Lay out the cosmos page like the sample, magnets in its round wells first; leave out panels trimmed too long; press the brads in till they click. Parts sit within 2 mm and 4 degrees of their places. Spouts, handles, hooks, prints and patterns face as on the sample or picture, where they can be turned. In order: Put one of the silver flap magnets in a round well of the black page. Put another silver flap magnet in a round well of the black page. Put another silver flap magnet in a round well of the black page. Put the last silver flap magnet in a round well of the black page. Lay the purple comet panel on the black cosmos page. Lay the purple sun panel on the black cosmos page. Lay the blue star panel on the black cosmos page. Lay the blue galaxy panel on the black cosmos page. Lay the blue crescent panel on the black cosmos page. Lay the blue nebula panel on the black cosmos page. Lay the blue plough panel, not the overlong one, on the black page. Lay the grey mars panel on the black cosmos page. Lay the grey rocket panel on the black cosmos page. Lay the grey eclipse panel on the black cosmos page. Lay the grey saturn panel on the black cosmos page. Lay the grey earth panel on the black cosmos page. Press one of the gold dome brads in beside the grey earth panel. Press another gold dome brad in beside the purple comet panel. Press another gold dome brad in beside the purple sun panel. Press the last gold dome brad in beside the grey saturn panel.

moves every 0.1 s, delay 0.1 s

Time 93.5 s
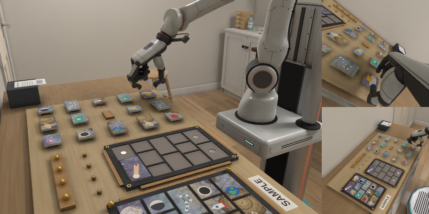C523 R487598531500600500408500461030t523531656i523602658m509562605r486557594l470555585e608496527

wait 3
R501508499
R501516498
R501516498500501500500
R500510499
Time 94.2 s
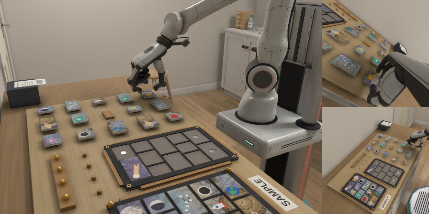C523 R487602530500600500408500461030t523531656i523602658m509562605r486557594l470555585e607495527

R501505500
R501502500
R500500501
hold
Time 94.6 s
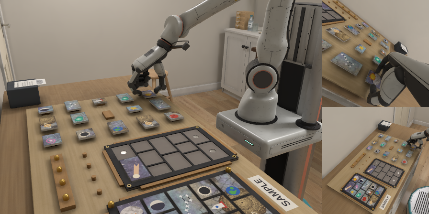C523 R487604530500600500408500462030t523531656i523602658m509562605r486557594l470555585e606495527

R500500500
Rt500503499i500498499
Rt500505499i500496499
hold
Ri501496499
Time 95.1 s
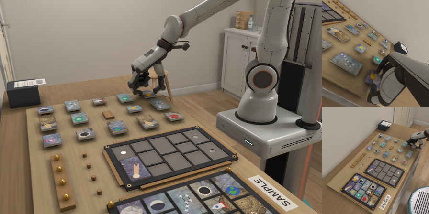C523 R487605530500600500408500462025t523534655i523599657m509562605r486557594l470555585e606495527

Rt499497501i500499499
Rt500499500i501496498m500500498r500500498l500501498
Rt500501500m500500495r500500496l501500496
Rt501504498i501495499r500500496l501501496
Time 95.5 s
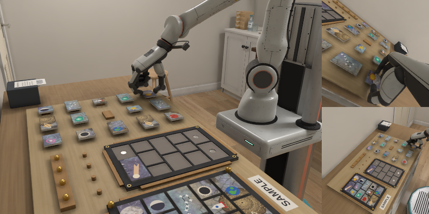C523 R487605530500600500408500462025t523533656i524597656m509562604r486557592l470556583e606495527

Rm500500495r500500496l501501496
Rm500500496r500500496l500501496
Rm500500496r500501496
R500499500m500500496r500501496l500501497
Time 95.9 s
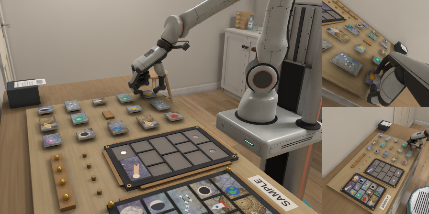C523 R487605530500600500408500462025t523533655i524596656m509562597r486557587l470557578e606495527

R500494500m500501496
R500489499r499502498
R499481492
R498477482
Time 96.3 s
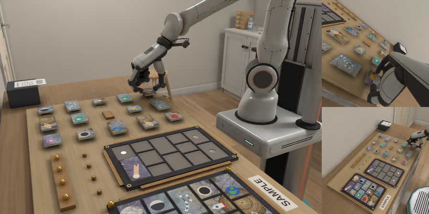C523 R487601529500600500408500462026t523533655i524596656m509563593r486559583l469558575e607495527

R497479467
R495486455
R494493450
R494497448499499501500
